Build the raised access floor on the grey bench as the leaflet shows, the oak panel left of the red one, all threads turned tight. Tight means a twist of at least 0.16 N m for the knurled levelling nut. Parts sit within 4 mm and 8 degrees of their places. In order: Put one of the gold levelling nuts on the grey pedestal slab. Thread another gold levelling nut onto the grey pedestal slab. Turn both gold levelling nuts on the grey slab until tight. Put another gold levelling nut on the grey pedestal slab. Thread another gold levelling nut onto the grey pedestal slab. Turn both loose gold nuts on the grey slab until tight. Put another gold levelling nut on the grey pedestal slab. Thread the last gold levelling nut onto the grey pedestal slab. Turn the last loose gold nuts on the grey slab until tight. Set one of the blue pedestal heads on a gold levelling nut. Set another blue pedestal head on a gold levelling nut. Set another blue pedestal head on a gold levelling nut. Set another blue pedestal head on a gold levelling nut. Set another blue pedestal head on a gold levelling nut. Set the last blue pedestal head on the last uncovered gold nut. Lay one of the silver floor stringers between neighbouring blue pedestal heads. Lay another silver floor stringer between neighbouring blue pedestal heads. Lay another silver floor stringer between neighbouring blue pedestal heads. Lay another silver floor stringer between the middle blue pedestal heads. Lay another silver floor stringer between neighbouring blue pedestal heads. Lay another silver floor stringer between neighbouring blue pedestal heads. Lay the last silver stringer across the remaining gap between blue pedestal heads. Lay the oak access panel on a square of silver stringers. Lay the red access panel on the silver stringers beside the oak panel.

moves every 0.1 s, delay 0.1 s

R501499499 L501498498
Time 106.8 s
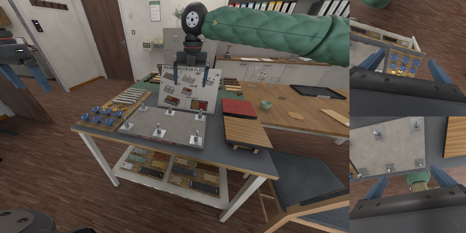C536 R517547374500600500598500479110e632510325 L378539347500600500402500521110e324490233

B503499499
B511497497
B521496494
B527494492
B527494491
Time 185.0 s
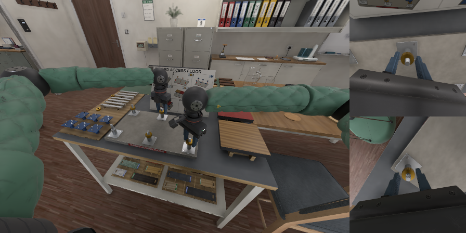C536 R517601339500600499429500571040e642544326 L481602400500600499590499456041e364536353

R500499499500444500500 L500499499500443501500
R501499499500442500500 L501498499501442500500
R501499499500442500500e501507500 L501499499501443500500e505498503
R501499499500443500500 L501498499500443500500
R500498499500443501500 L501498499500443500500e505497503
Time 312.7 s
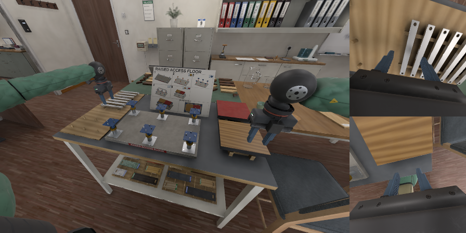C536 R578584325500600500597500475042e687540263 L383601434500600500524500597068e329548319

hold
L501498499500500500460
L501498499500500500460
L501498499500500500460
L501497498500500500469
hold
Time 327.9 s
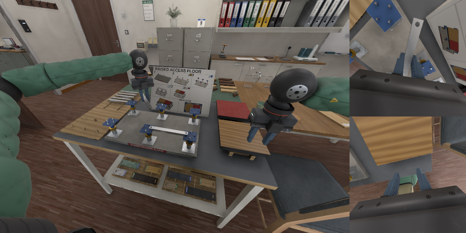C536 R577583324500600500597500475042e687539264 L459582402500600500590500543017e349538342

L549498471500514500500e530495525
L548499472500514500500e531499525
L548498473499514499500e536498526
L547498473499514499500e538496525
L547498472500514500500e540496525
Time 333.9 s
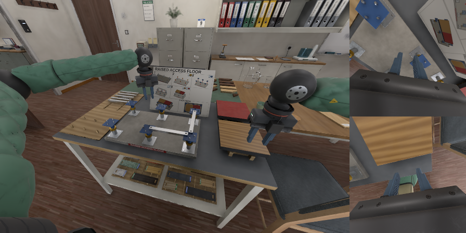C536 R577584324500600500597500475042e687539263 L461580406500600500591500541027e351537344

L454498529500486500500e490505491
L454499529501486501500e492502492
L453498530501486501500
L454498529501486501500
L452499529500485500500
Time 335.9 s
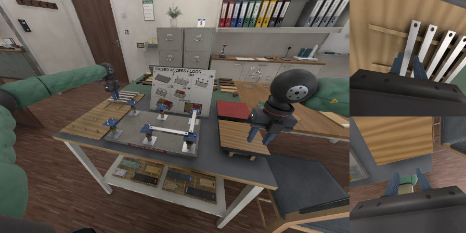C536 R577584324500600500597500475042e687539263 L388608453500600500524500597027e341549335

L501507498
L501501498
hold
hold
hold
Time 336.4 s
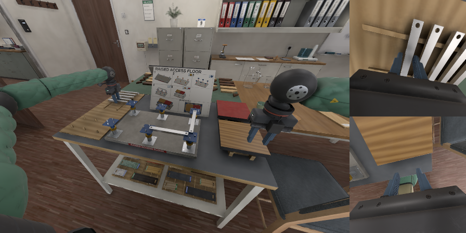C536 R577583324500600500597500475042e687539263 L388613453500600500524500597027e341550334

hold
hold
L502497499
hold
hold
L501498499
hold
L501498499500500500480
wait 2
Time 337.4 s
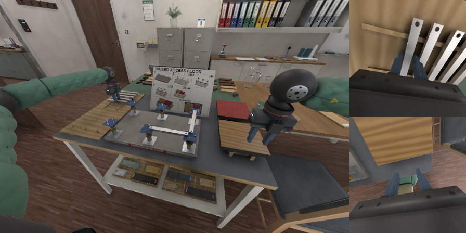C536 R577583324500600500597500475042e687539263 L388613453500600500524500597019e341550335

hold
L500496498
L500489498
L501478498
L504464497
L508454495
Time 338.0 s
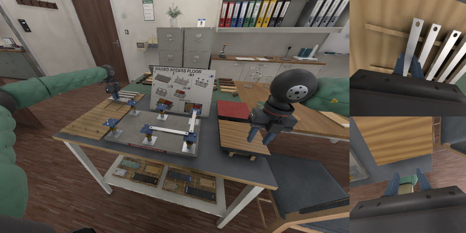C536 R577583324500600500597500475042e687539263 L388609452500600500524500597017e341549334

L517452491e507486507
L526456487e507485506
L536464482e507488506
L541475478e508493508
L545483477e509494509
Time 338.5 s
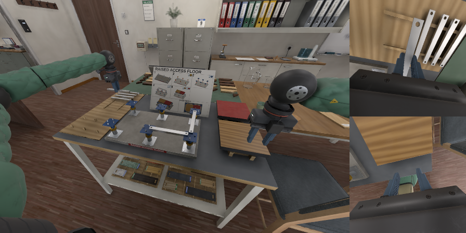C536 R577584324500600500597500475042e687539263 L399587447500600501524499597017e341542334

L547489476
L548494475
L548497475
L548498475e514496514
L548498475
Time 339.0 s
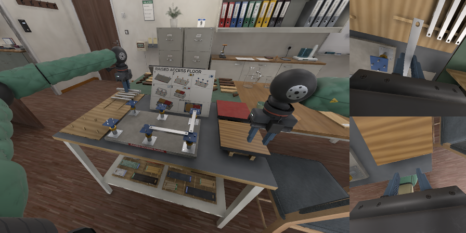C536 R577583324500600500597500475042e687539263 L423582435500600501524499597017e344540337

L549497474
L549498474
L547498475e520496518
L548498475
L548498475
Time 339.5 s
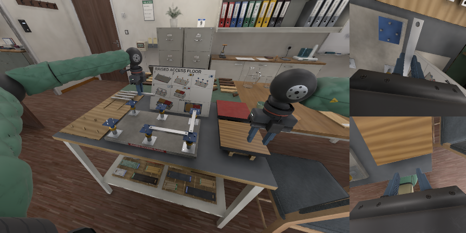C536 R577583324500600500597500475042e687539263 L451582421500600500524500597017e352537344

L548499475499500500500
L548499474e528495522
L547498475e528495521
L548498475e530495521
L547500475e531498521
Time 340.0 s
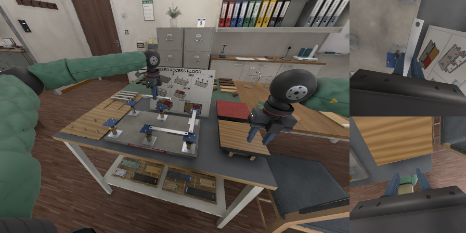C536 R577584324500600500597500475042e687539263 L474583409499600500524500597017e361535352

L547500475e533497521
L546503476e534499521
L539506479e531501518
L531508483
L518507489
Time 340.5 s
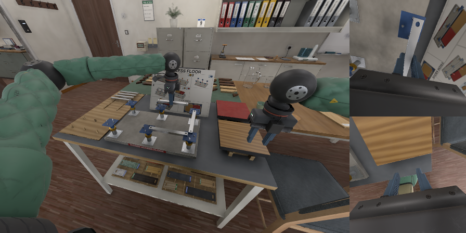C536 R577584324500600500597500475042e686539263 L498585397499600500524500597017e377533361

L507505495
hold
hold
L499499499
L499499499
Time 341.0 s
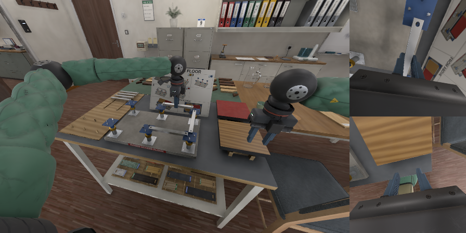C536 R577583324500600500597500475042e687539263 L503587394500600500524500597017e381534364

hold
hold
L498499499
L497499499
hold
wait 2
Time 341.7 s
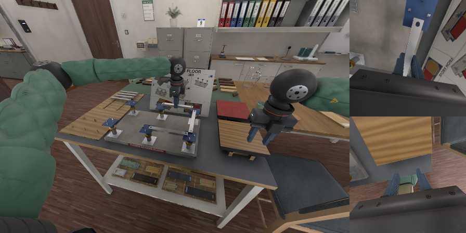C536 R577584324500600500597500475042e687539263 L502588394500600500524500597017e380534363

L499499500
hold
L499501500
L499502499
L499504499
L499504499
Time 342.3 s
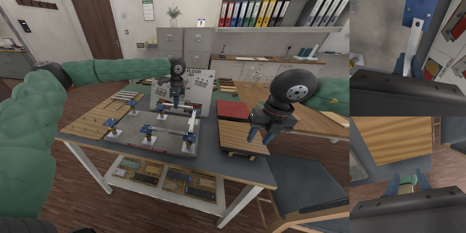C536 R577584324500600500597500475042e686539263 L502589395500600500524501597017e380535363

L499504499
L499503499
L499502499
hold
L499500499501500500500
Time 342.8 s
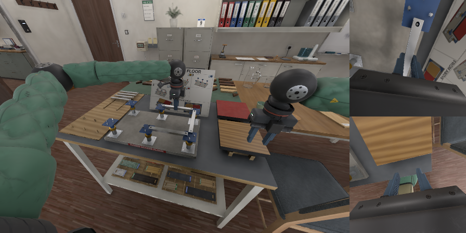C536 R577584324500600500597500475042e686539263 L502591394500600500524500597017e380536364

hold
hold
L499500499500500500510
hold
hold
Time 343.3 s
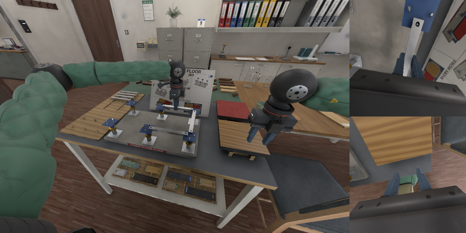C536 R577584324500600500597500475042e687539264 L502591395500600500523500597019e380536364

hold
L499496499
L499485499
L496475501e503491500
L483473509e494490495
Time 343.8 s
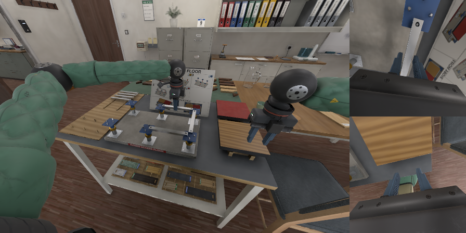C536 R577584324500600500597500475042e687539263 L502589394500600500524500597027e380535363

L468476518e483496490
L457485524e477502487
L453492526500500500500e476504486
L452496527e478507487
L454497526e481506488
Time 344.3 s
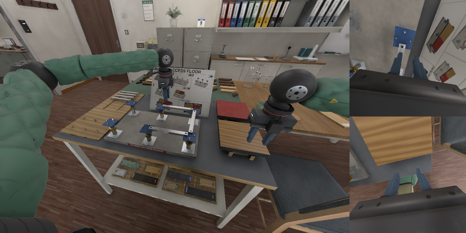C536 R577584324500600500597500475042e687539264 L486580404500600500524500597027e369533357

L454498526e482505488
L454499526
L453499526
L453499526
L453498527500500501500e490503492
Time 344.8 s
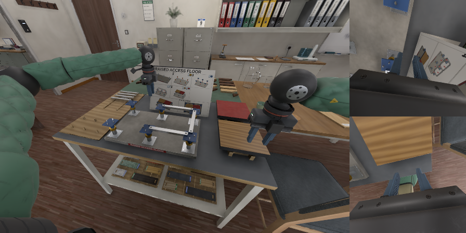C536 R577584324500600500597500475042e687539263 L462580419500600500524500597027e357536348

L453498528e491503493
L455498527e492505494
L453499526e494503495
L454498526
L453498527
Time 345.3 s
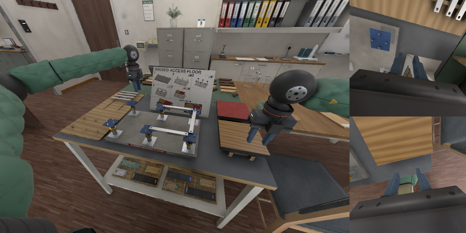C536 R577584324500600500597500475042e687539263 L437580434500600499524501597027e350538343

L454499527
L455499526e501502501
L455501526e503500503
L455504526e505501505
L457510525
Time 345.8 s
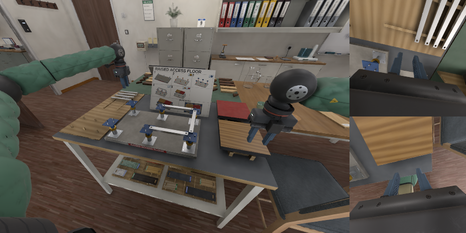C536 R577584324500600500597500475042e687539263 L412580448500600499524501597027e347539340

L460517523
L465528520
L472537516
L485535509
L493532504e507510508
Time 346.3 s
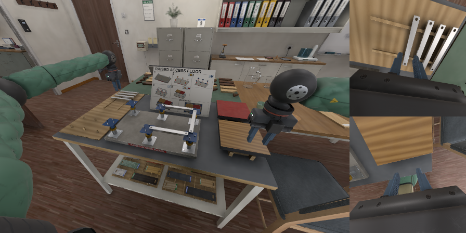C536 R577583324500600500597500475042e687539263 L392593460500600499524501597027e348544341

L499526500
L501522499
L501521498500501500500
L500519499
L500514499
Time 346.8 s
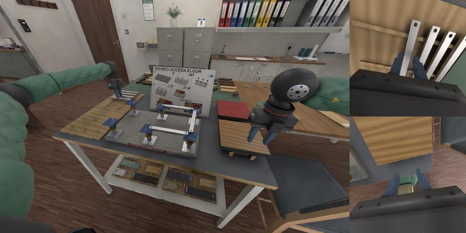C536 R577583324500600500597500475042e687539263 L390607462500600500524501597027e348548342

L501508499
hold
hold
hold
hold
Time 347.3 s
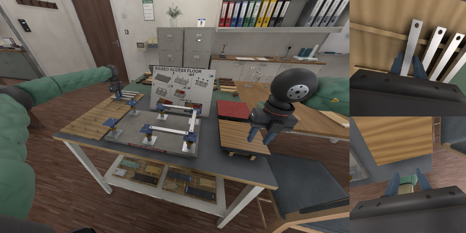C536 R577583324500600500597500475042e687539263 L390612462500600500525501597027e348550342

hold
L503498499
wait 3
L501498498500500500480
hold
hold
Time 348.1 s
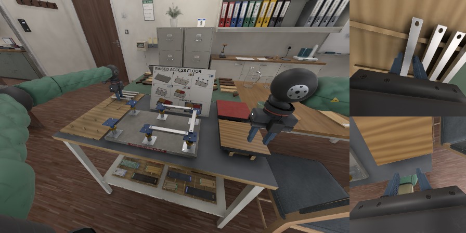C536 R577583324500600500597500475042e687539263 L390612461500600499525501597027e348550342

L500497499
hold
hold
L501493498
L501485498
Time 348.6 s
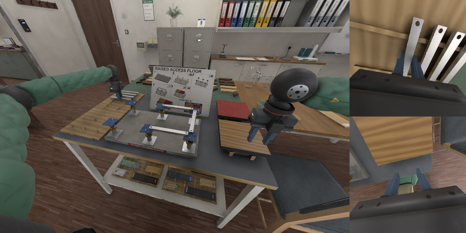C536 R577583324500600500597500475042e687539263 L390612461500600499525501597017e348550342

L502472498500503500500
L504459496500510500500e505486503
L509451491500515500500e504482502
L517451483500517500500
L525459475500518500500
